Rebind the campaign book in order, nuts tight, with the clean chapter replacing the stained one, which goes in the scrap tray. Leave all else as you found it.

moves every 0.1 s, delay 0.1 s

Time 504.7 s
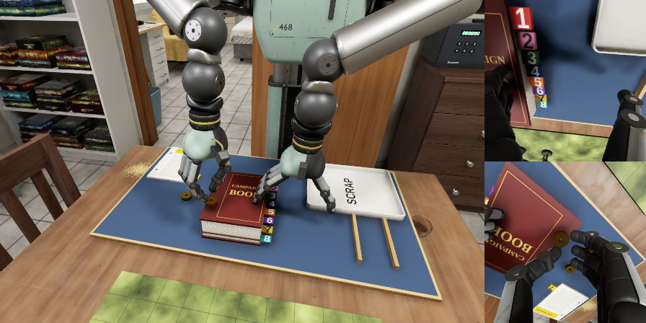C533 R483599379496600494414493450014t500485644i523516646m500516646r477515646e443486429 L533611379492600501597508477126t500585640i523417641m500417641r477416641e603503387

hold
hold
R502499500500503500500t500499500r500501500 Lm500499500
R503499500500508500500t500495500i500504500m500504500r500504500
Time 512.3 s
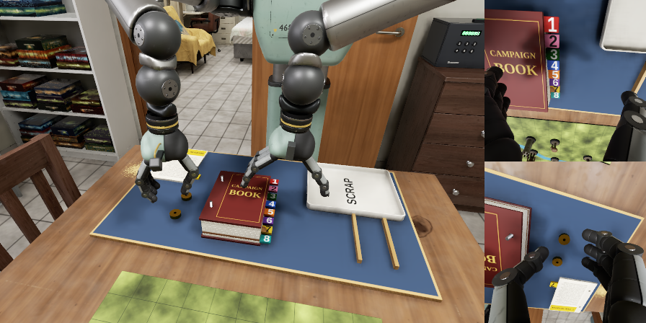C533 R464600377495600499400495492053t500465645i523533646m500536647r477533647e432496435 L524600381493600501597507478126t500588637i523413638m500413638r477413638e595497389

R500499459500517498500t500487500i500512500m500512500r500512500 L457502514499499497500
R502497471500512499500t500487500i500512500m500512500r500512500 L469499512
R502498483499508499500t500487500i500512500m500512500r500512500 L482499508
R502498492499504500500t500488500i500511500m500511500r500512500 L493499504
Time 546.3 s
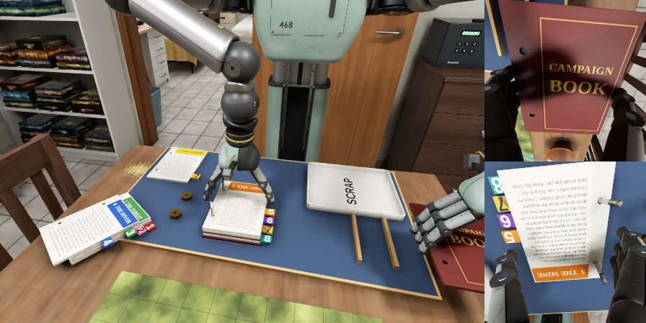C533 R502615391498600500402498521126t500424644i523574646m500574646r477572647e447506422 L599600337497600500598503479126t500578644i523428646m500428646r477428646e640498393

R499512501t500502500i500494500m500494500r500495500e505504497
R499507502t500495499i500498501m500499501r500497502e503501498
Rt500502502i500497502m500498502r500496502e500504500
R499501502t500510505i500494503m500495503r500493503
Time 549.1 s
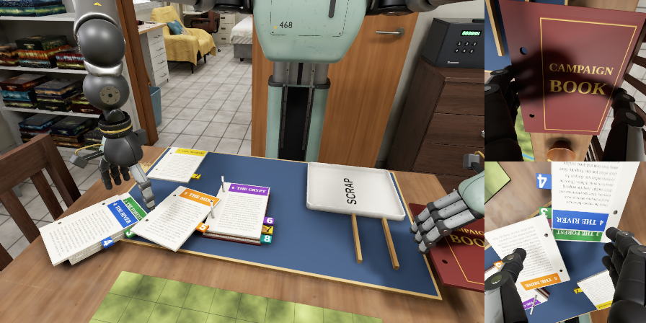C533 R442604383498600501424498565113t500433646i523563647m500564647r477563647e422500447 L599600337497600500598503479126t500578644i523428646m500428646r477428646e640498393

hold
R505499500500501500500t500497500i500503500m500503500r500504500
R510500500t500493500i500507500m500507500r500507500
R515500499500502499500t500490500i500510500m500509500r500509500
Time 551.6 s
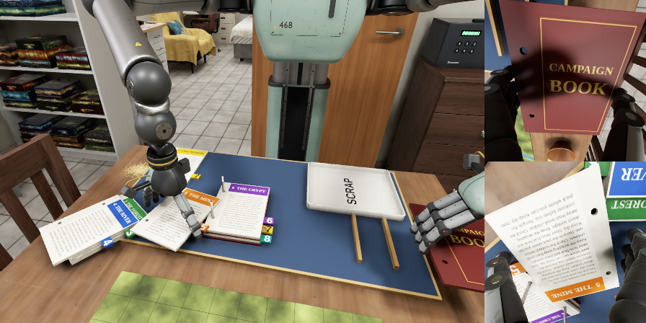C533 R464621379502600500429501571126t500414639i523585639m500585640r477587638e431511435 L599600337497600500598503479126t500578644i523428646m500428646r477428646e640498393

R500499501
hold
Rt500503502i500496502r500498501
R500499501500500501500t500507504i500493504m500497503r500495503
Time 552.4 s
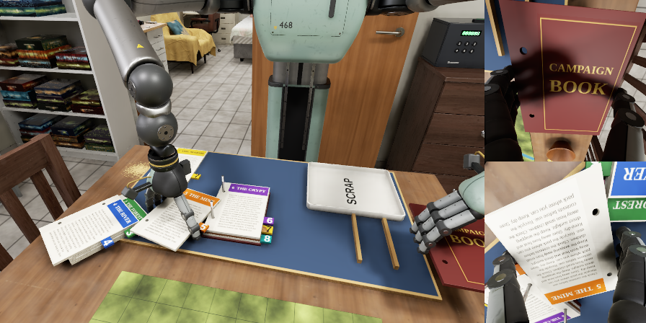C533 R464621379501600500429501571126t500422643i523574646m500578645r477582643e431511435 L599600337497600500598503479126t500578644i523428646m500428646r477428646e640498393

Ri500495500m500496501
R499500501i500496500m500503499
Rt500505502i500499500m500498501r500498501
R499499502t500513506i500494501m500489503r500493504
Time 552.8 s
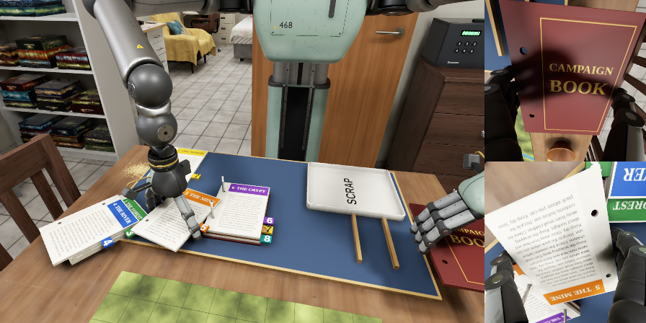C533 R464621379501600500429501571126t500417641i523565647m500575645r477581642e431511435 L599600337497600500598503479126t500578644i523428646m500428646r477428646e640498393

R499499502t500517507i500492502m500486504r500490505
Ri500491502
Rt500516506i500491501m500489502r500491503
R500496501r500492503
R500491501
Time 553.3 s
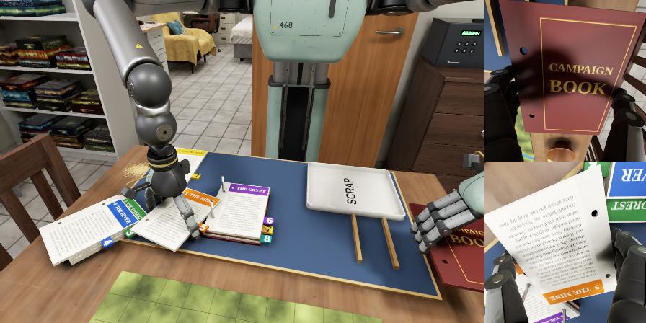C533 R464621379502600500429501571126t500420642i523564647m500571646r477578644e431511435 L599600337497600500598503479126t500578644i523428646m500428646r477428646e640498393

R499487502500500501500
R498484502500500502500e502488498
R498485503501500502500e503489497
R499488502501500502500
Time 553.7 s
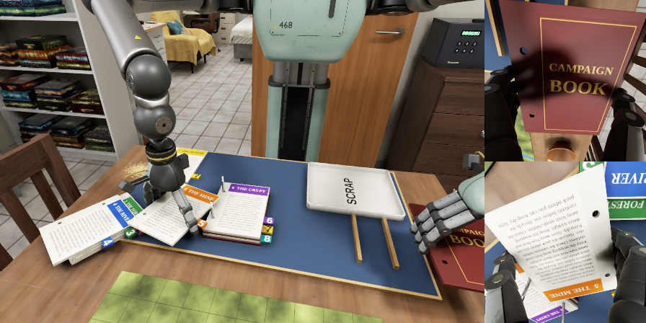C533 R463616380500600500429500571126t500421643i523564646m500570646r477578644e430508436 L599600337497600500598503479126t500578644i523428646m500428646r477428646e640497393

hold
hold
hold
R492499501500502500500
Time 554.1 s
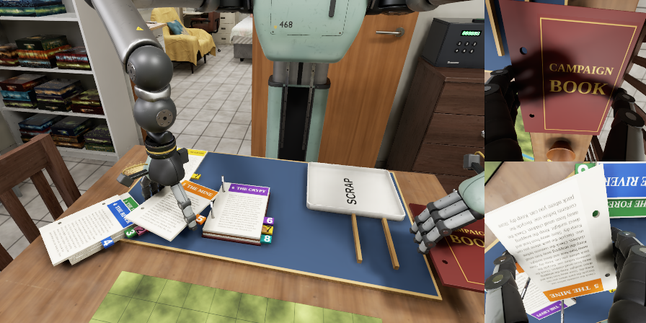C533 R463614380498600501429498571126t500421643i523564646m500570646r477578644e430506436 L599600337497600500598503479126t500578644i523428646m500428646r477428646e640497393

R482499500500504500500t500515506i500491502m500489503r500494503
R468499499500507499500
R457500497500509499500
R449500496500510499500 Lt500481507r500510503
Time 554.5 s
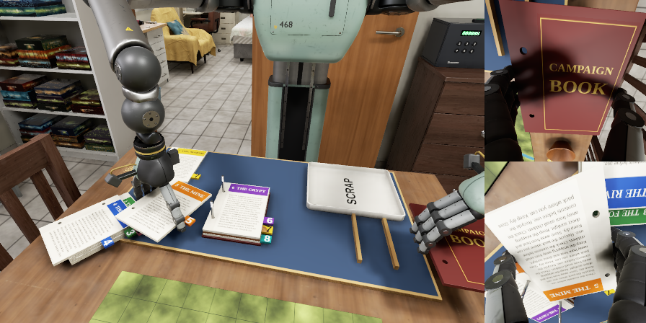C533 R455614379499600501434498575126t500420643i523563647m500570646r477578644e428506438 L600600337497600500598503479126t500578644i523428646m500428646r477428646e640497393

R448500496500511499500
R446500496500512499500
R448501497500511499500
R458505498500509499500
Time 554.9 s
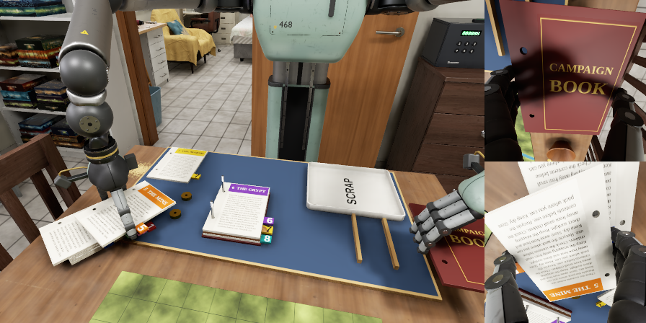C533 R432614377501600502447499585126t500420643i523563647m500570646r477578644e425508442 L599600337497600500598503479126t500579644i523428646m500428646r477428646e640497393

R470509498500506500500i500490502r500495502
R485512499500503500500
R496512500
R501507501
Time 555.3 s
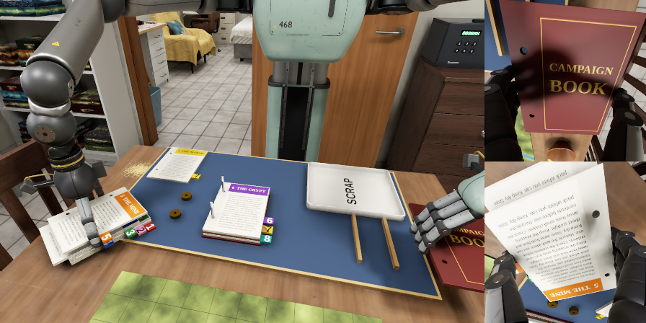C533 R418619376503600502456499590126t500420643i523563647m500570646r477578644e426512441 L599600337497600500598503479126t500579644i523428646m500428646r477428646e640497393

hold
hold
hold
Rt500511505i500493502m500491503r500497502
Rt500504502i500498501m500497501r500499501
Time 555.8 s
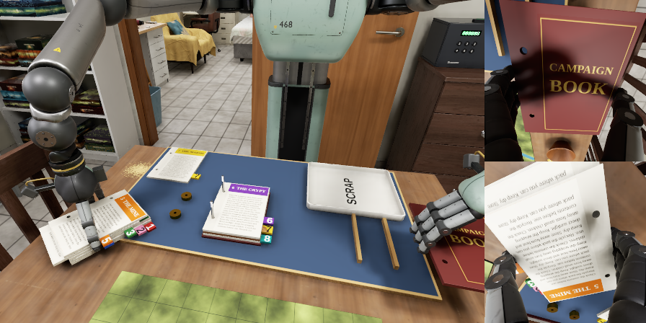C533 R418620376503600502456499590126t500420643i523563647m500570646r477579644e426513441 L599600337497600500598503479126t500579644i523428646m500428646r477428646e640497393

R501499502t500499500i500501500m500501500r500500499
R501498502r500500499
R501492501i500501500m500501500r500501499
R503484501t500501500i500501500r500502499
R513476503500497500500t500498498i500503500m500503500r500504498
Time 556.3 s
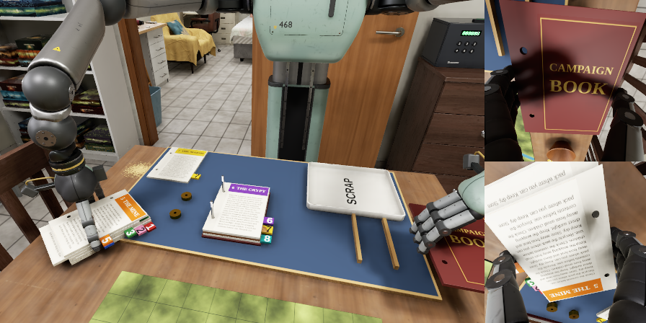C533 R418619376503600502456499590126t500418642i523565647m500572646r477579643e426512441 L599600337497600500598503479126t500579644i523428646m500428646r477428646e640497393

R526472505500492501500t500495497i500508500m500507498r500507496
R541473507500488501500t500493495i500514496m500511495r500509493e499479503
R553478508500484500500t500492494i500517492m500512493r500511492e502484499
R558481509500482501500t500495496i500513493r500507495e504488496
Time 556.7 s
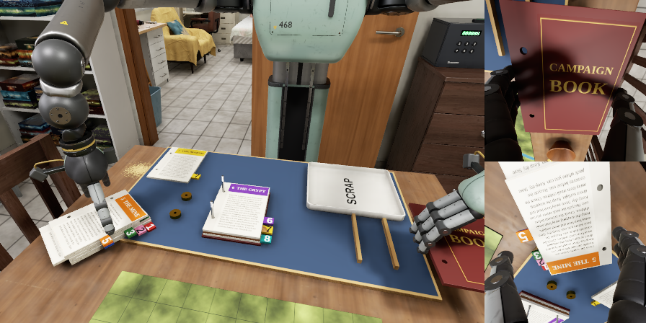C533 R428609377502600502447499585126t500415640i523574646m500579644r477586640e424505444 L599600337497600500598503479126t500579644i523428646m500428646r477428646e640498393

R559484509500483501500t500498499e508489491
R559490510500482500500r500499500e512493486
R559494509500482500500r500498501e515495483
R560497510500482500500t500501500r500498502e518496480
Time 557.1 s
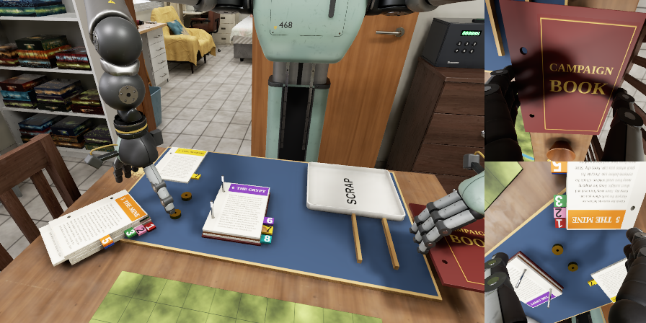C533 R454602381500600502426499567126t500410636i523586639m500587638r477592635e426500442 L599600337497600500598503479126t500579644i523428646m500428646r477428646e640498393

R561499510500481500500r500498502
R561499509500481500500r500497502
R560499510500482500500r500497502
R553499509499484500500
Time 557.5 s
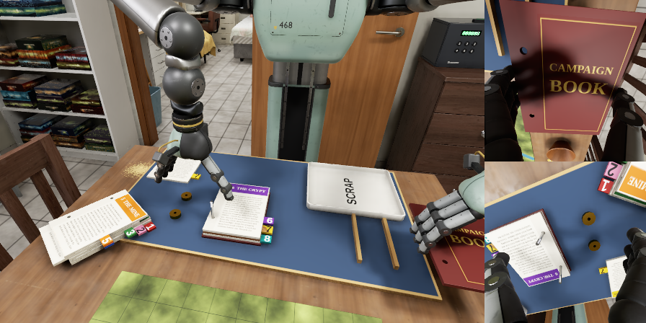C533 R480602385499600501410498543126t500412637i523586639m500587638r477589637e435498432 L599600337497600500598503479126t500579644i523428646m500428646r477428646e640498393

R545499508499486500500
R533499506500490500500
R521499504500494500500
R509499502500497499500
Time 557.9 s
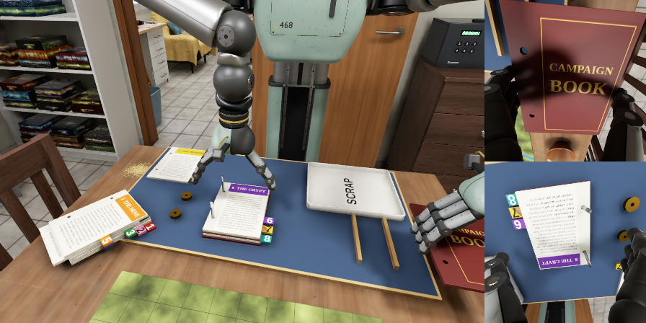C533 R500602388497600500403498524126t500412637i523586639m500587638r477587638e445498424 L600600337497600500598503479126t500579644i523428646m500428646r477428646e640498393

R502500502
hold
hold
R498505501i500498501m500498501r500498501
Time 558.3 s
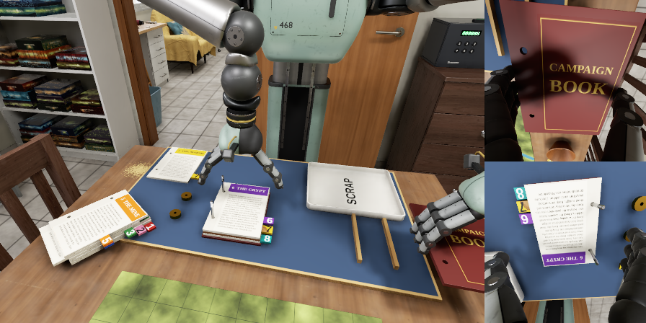C533 R503602388498600500402498521126t500412637i523586639m500587638r477587638e447498423 L599600337497600500598503479126t500579644i523428646m500428646r477428646e640498393

R498513501t500503503i500494504m500495504r500495504
R497523501t500507505i500491506m500492506r500492506e504512496
R496531501t500510507i500489507m500490507r500490507
R497532501t500512506i500489504m500488505r500488505
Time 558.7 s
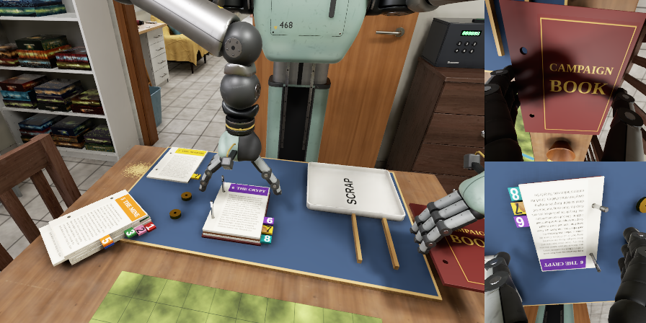C533 R502607388498600500402498521126t500413639i523582642m500584641r477584641e447501422 L600600337497600500598503479126t500579644i523428646m500428646r477428646e640498393

R499528501t500512504i500488502m500488503r500488503
R499520501t500511502i500489500m500488501r500488501 Lt500482506m500513504
R500513502t500506501i500495500m500494500r500494500
Rt500495499i500498502m500499501r500499501
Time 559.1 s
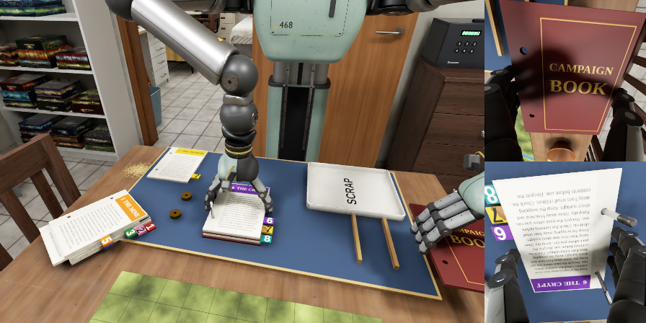C533 R501620388498600500402498521126t500425644i523569646m500570646r477570646e448509421 L600600337497600500598503479126t500579644i523428646m500428646r477428646e640498393

Rt500501502i500495503m500497502r500497502
R500501501t500509504i500492503m500494503r500493503
R499500501t500513505m500493502
Rt500517506i500489501m500490501r500490501
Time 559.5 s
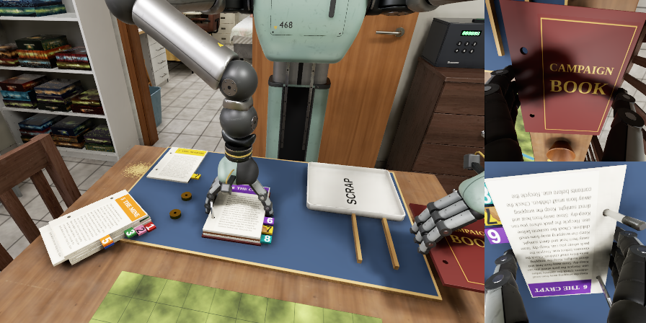C533 R501621388498600500402498521126t500423644i523569647m500569647r477569647e449510421 L599600337497600500598503479126t500579643i523428646m500429646r477428646e640498393

R499499501i500489501m500490501r500490501
R499493501
R499485501t500515506
R500476501
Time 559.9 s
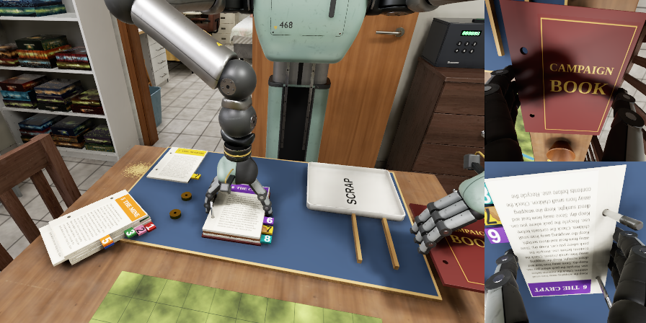C533 R501621388499600500402499521126t500423644i523567646m500567646r477567646e448509421 L600600337497600500598503479126t500579643i523428646m500429646r477429646e640498393

R500470501
R500468501
R499469501500501500500
R494473500500502500500
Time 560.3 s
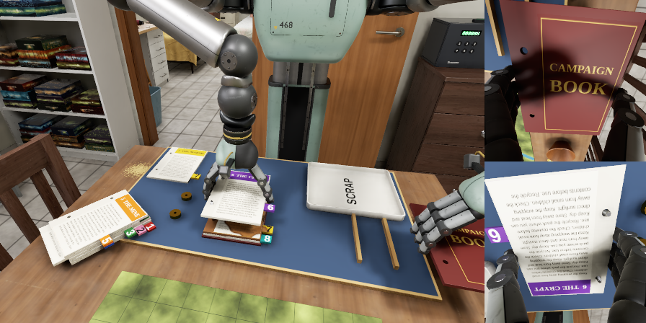C533 R501609388498600500402498521126t500422644i523567646m500567646r477567646e446503423 L600600337497600500598503479126t500579643i523428646m500429646r477429646e640498393

R484480500500503500500
R469489498500507500500e483492514
R455496496500511500500e478497518
R446500495500512500500e474501522
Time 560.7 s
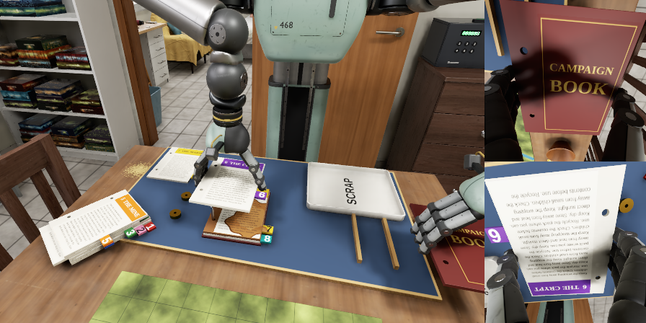C533 R496601388498600500403498525126t500422644i523566646m500567646r477567646e441497428 L600600337496600500598504479126t500579643i523428646m500429646r477429646e640498393

R442501495500513500500e476503522
R442500495500514500500e478502522
R443500495500514500500
R443501495500513500500
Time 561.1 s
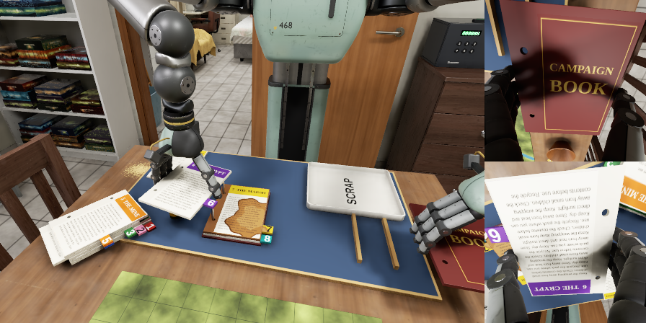C533 R469601385499600500411499546126t500422644i523567646m500567646r477567646e429498438 L599600337497600500598503479126t500579643i523428646m500429646r477429646e640498393

R444503495500513501500
R444509495500513501500
R446515495500513500500
R449519495500512500500
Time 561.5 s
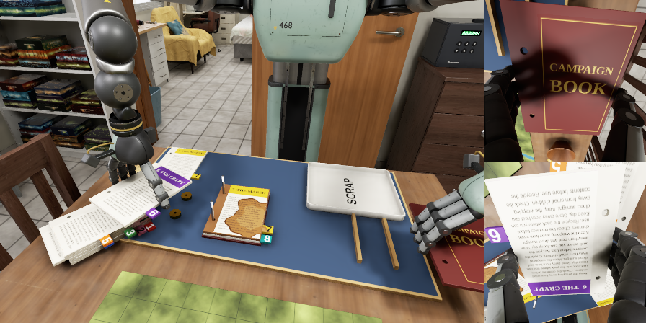C533 R444603382499600501422498563126t500422644i523567646m500567646r477567646e423500445 L599600337497600500598503479126t500579643i523428646m500429646r477429646e640498393

R454520495499510501500
R467521498499507501500
R481520499499505501500
R493516500
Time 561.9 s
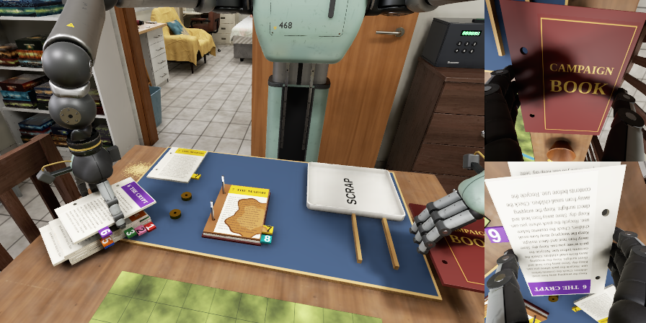C533 R425613380499600501433498574126t500422644i523567646m500567646r477567646e422506446 L599600337497600500598503479126t500579643i523428646m500429646r477429646e640498393

R499511501
R501505501500500500500
hold
hold
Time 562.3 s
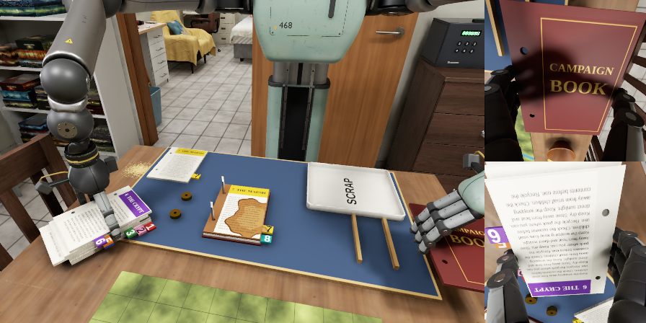C533 R422618380499600501434499575126t500422644i523567646m500567646r477567646e423510445 L599600337497600500598503479126t500579643i523428646m500429646r477429646e640498393

Rt500512504i500493501m500494501r500494501
Rt500504502i500498501m500498501r500498501
R501499501t500499500i500501500m500501500r500501500
R501497501t500499500
R501492501
R503485501t500500499i500501500m500501500r500501500
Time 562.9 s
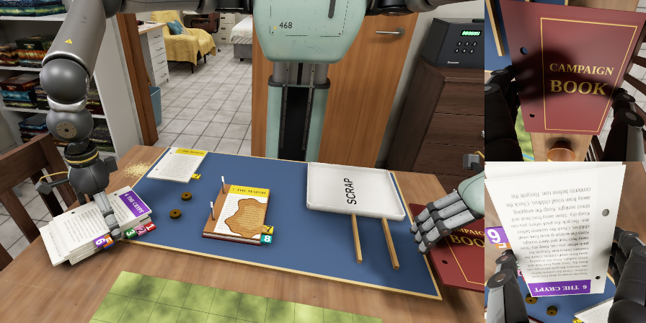C533 R422618380499600501434499575126t500420643i523568646m500568646r477568646e423510445 L599600337497600500598503479126t500579643i523428646m500429646r477429646e640498393

R512478502500498500500t500498498i500503500m500503500r500503500e500486500
R523474504500495500500t500494496i500508499m500508499r500508499
R538475505500491500500t500492494i500512496m500512496r500512496
R550480506501489500500t500490493i500513494m500513494r500512494
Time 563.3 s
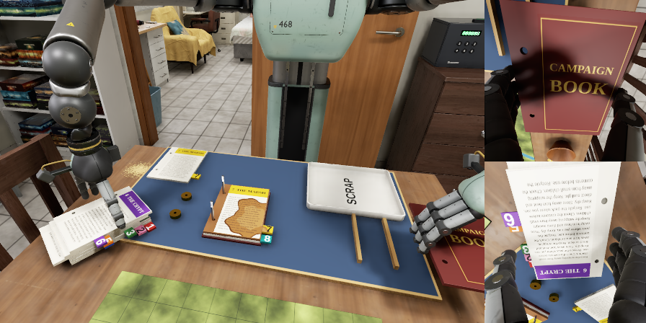C533 R427610380499600501432499573126t500419642i523572645m500572646r477572646e422504447 L599599337497600500598503479126t500579643i523428646m500429646r477429646e640497393

R555484507501488500500t500491494i500511494m500511494r500511494
R557487507500487500500t500494496
R558491507500487500500t500498499
R558495507500487500500t500501501e518495479
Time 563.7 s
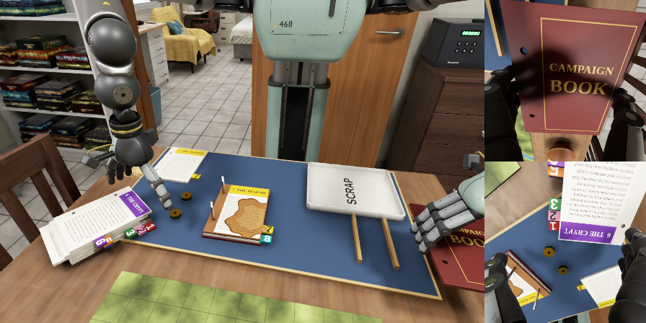C533 R450603382498600501420498559126t500409635i523585639m500586640r477586639e424500444 L599600337497600500598503479126t500579643i523428646m500429646r477429646e640497393

R558498507500487500500t500502502e522495476
R558499507500487500500t500503502e524497475
R558499507501487500500t500502501
R555499507501487499500
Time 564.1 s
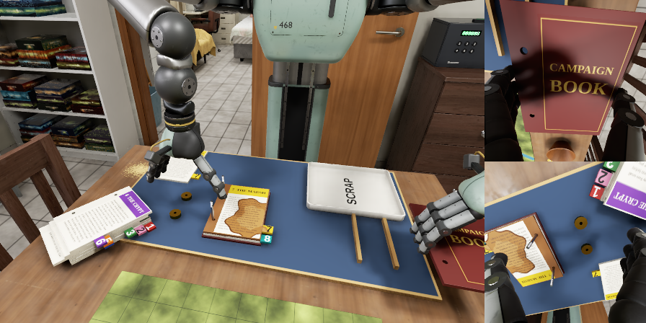C533 R473602385498600500410498544126t500410636i523587639m500587639r477587639e432498435 L599600337497600500598503479126t500579643i523428646m500429646r477429646e640498393

R550500507500488499500
R543499506500490500500
R530499504500493500500
R519499503500496499500
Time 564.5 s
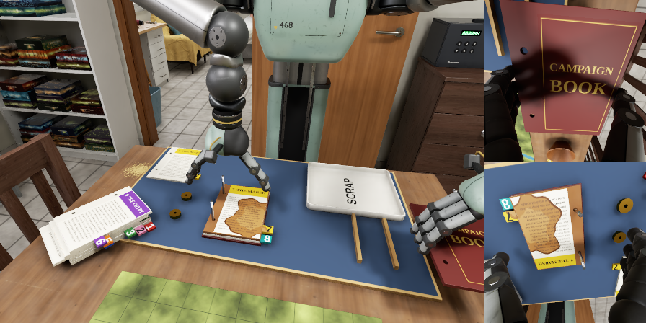C533 R498602388497600501403497525126t500411637i523587639m500587639r477587639e444498425 L600600337497600500598503479126t500579643i523428646m500429646r477429646e640498393

R509500502500498499500
hold
hold
hold
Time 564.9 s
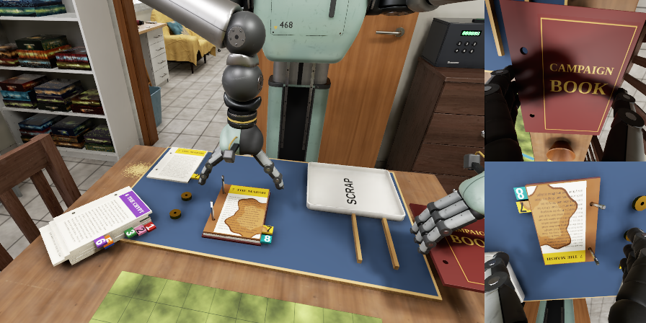C533 R503602388498600501402498521126t500411637i523587639m500587639r477587639e447498423 L600600337497600500598503479126t500579643i523428646m500429646r477429646e640498393

R498505502t500502501i500499501m500497502r500497502
R498513502499500500500t500505503i500495503m500494504r500494504
R497525503t500508506i500492506m500491506r500491506
R496533503498499500500t500510506i500489506m500489506r500489506
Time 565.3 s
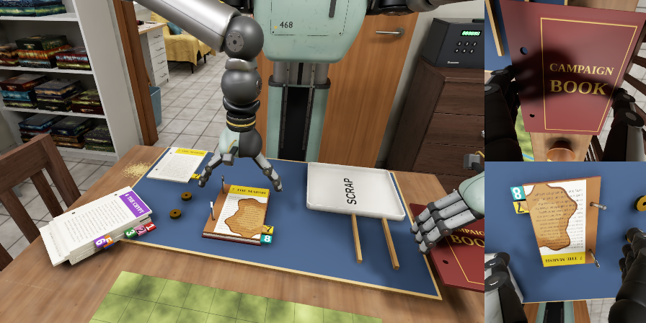C533 R503604388498600501402498521126t500412637i523586639m500586640r477586640e447500423 L600600337497600500598503479126t500579643i523428646m500429646r477429646e640498393

R497534502t500511506i500488505m500488504r500488504e505519496 Lt500481507m500512503
R499529501t500512504i500488503m500488502r500488502
R500521501t500509502m500493501r500493501
R499513501i500494500m500494500r500494500
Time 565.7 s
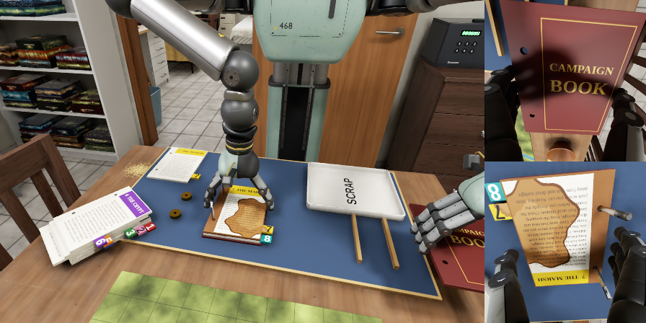C533 R502619389498600499402498521126t500424644i523572646m500570646r477570646e448508421 L600600337497600500598503479126t500579643i523428646m500429646r477429646e640498393

R499507502500500500500t500495498i500498500m500497501r500497501
R499503502t500501502i500496502m500494502r500494502
R499501502t500510505i500494503m500493503r500493503
R499499501t500513505
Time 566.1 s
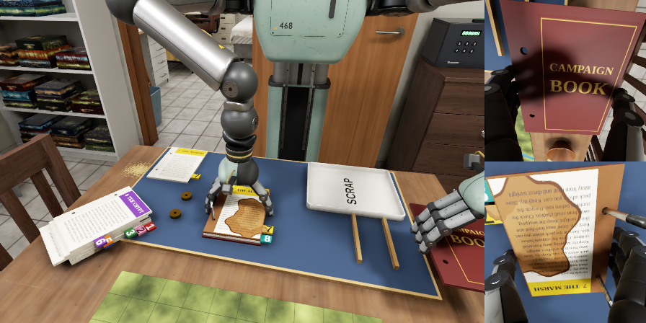C533 R501623389498600499402498521126t500422643i523569646m500569646r477569646e449510421 L600600337497600500598503479126t500579643i523428646m500429646r477429646e640498393

R499495501t500513505i500493501m500492501r500492501
R499489501t500515505i500491501m500490501r500490501
R500481501t500515506
R500477502t500517506m500490502r500490502
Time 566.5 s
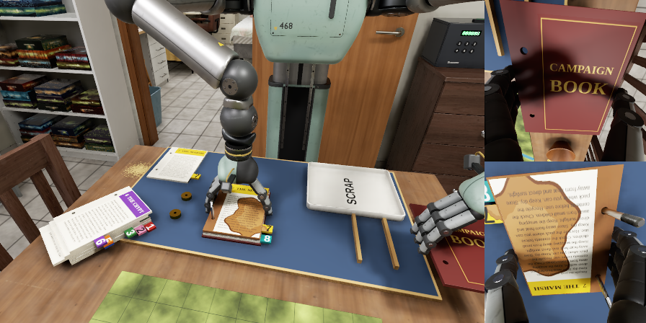C533 R501621389498600499402498521126t500423644i523567647m500567647r477567646e448509421 L600600337497600500598503479126t500579643i523428646m500429646r477429646e640498393

R500475502
R500475501
R500475501
R501476501
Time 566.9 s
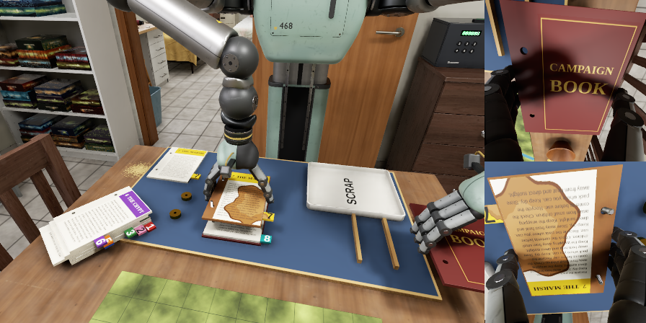C533 R501611389498600499402498521126t500423644i523567646m500567646r477567646e446503423 L600600337497600500598503479126t500579643i523428646m500429646r477429646e640498393

R505478501
R512481503
R528488505
R543496506e534499481
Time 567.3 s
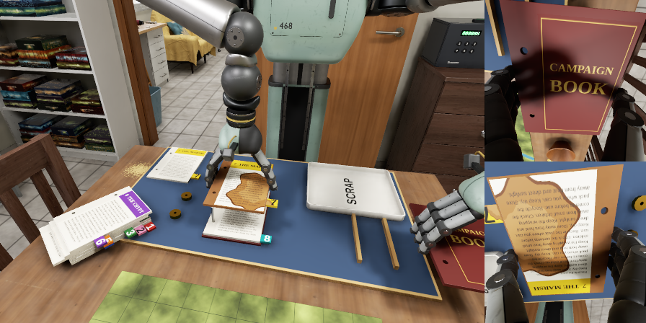C533 R504601389498600499402498521126t500423644i523567646m500567646r477567646e447498423 L599600337497600500598503479126t500579643i523428646m500429646r477429646e640498393

R552500507e543503478
R556501508e546502480
R557501509e552494483
R556499509e554495486
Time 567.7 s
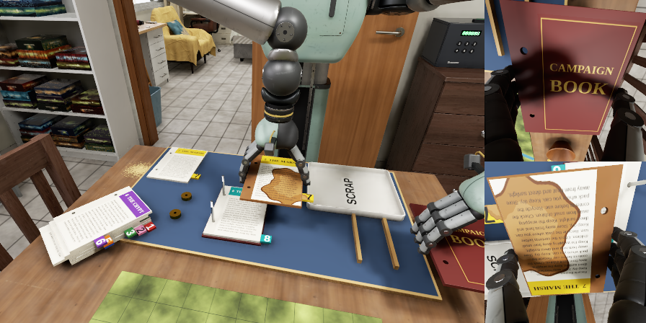C533 R522601391498600499402498521126t500423644i523567646m500567646r477567646e463498415 L600600337497600500598503479126t500579643i523428646m500429646r477429646e640498393

R555499509e550502489
R555502509e550508492
R554509508e552511495
R550516507e550516498
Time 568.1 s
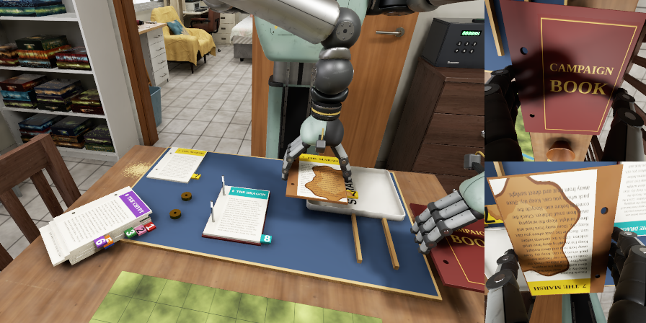C533 R547601395497600499402498521126t500423644i523567646m500567646r477567646e487498410 L600600337496600500598504479126t500579643i523428646m500429646r477429646e640498393

R541520507
R532520506499501499500
R522517504
R513511503
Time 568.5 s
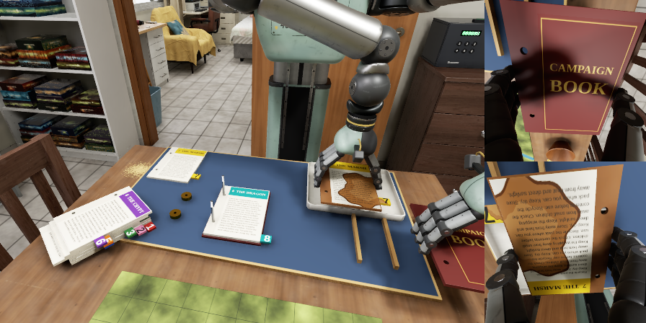C533 R569610398497600499402498521126t500423644i523567646m500567646r477567646e505505409 L600600337496600500598504479126t500579643i523428646m500429646r477429646e640498393

R506504502500500500500
hold
hold
hold
